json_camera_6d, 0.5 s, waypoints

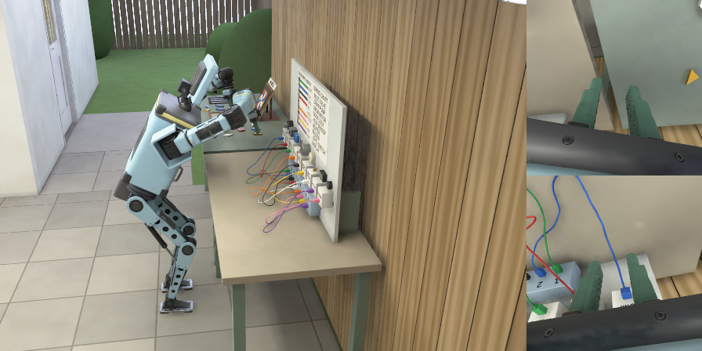R -33 -251 2862, 29 86 43, -15 -41 90, 30. L -185 -414 3155, 19 92 35, 25 -39 88, 30. Base. Camera 1160, 0 -91 -41
{"right": {"position": [-0.033, -0.251, 2.862], "rotation": [-0.947, 0.320, -0.009, -0.146, -0.407, 0.902], "gripper": 0.030}, "left": {"position": [-0.185, -0.414, 3.155], "rotation": [-0.949, 0.078, 0.305, 0.252, -0.392, 0.885], "gripper": 0.030}, "base": [0.000, 0.000, 0.000]}

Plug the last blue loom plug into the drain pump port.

{"right": {"position": [-0.067, -0.255, 2.856], "rotation": [-0.967, 0.250, -0.045, -0.147, -0.406, 0.902], "gripper": 0.030}, "left": {"position": [-0.185, -0.414, 3.155], "rotation": [-0.949, 0.078, 0.305, 0.252, -0.392, 0.885], "gripper": 0.030}, "base": [0.000, 0.000, 0.000]}
